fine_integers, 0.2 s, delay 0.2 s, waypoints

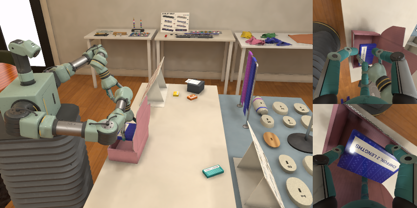R 468 38 121, -1 -1 -100, 24 97 -1, 108, tips 0 -61 147, 55 30 147, -55 31 147. L 420 182 260, 36 -10 -93, 88 38 30, 39, tips 0 28 146, 24 -14 147, -24 -14 147. Base. Camera 568 -1130 942, 5 87 -48, 100 -7 -2
46849,3801,12106,-3850,-31116,189,10826,0,-6070,14741,5451,2996,14697,-5534,3112,14681,41979,18208,25991,15645,22933,1718,3949,0,2761,14640,2412,-1361,14673,-2417,-1397,14657,0,0,0

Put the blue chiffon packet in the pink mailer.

47318,4176,4026,-4319,-31105,94,9405,0,-5132,14768,3341,2335,14693,-3364,2350,14681,41962,18078,26018,15602,22967,1699,3904,0,2819,14641,2406,-1311,14628,-2412,-1384,14662,-28,24,-2
